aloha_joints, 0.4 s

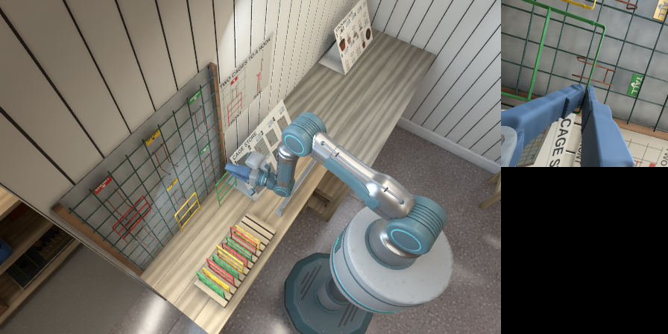R joints 7 76 106 -20 -89 90, 701 7 269, 97 22 -7, 7 -1 100, 2. Torso joints 419. Base. Camera 254 536 1467, 27 -42 -87, -82 -57 2
[0.115, 1.331, 1.849, -0.340, -1.545, 1.578, 0.02, 0.419, 0.000, 0.000, 0.000]

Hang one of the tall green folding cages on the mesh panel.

[0.111, 1.335, 1.804, -0.338, -1.507, 1.593, 0.00, 0.419, 0.000, 0.000, 0.000]
